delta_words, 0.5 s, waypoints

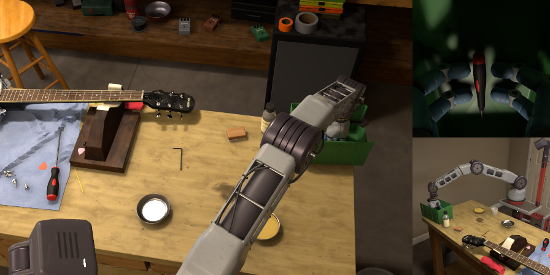R 373 1190 882, -1 100 0, -6 0 -100, 23, tips 19 -20 131, 18 19 130, -18 19 131, -18 -20 131. Base. Camera 1194, -2 79 61, 100 2 0

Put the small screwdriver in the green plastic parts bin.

R up 63 close 1t500500500i500499500m500500499r500501500 B500500500
